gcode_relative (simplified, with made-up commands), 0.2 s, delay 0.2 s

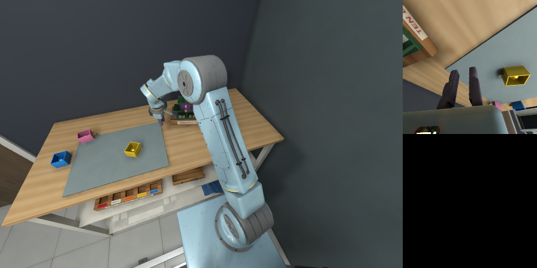R 586 191 117, 6 3 -100, -90 43 -4, 21. Base. Camera 15 159 626, 63 -21 -75, -32 -95 0

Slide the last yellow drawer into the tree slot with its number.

G91 G1 X-2.1 Y24.8 Z-4.4 A4.1 B3.3 C16.1 S20.1
